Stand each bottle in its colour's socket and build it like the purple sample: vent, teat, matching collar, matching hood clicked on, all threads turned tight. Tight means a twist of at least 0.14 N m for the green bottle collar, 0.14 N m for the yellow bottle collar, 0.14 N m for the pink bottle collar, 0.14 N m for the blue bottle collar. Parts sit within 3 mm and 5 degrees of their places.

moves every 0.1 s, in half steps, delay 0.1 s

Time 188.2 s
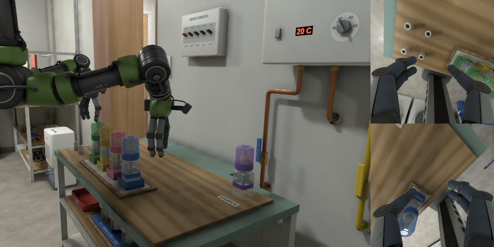C510 R485553451500600500482500402062t500460645i512539646m488539646e398512428 L398553572500600500576500435061t500540645i512461646m488461646e332511516

hold
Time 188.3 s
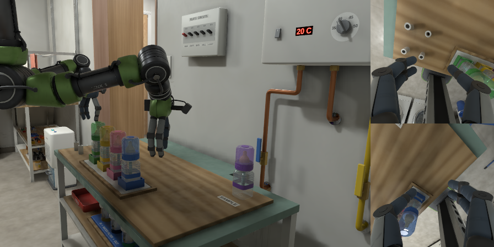C510 R485553451500600500482500402062t500460645i512539646m488539646e398512428 L398553572500600500576500435061t500540645i512461646m488461646e332511516

done
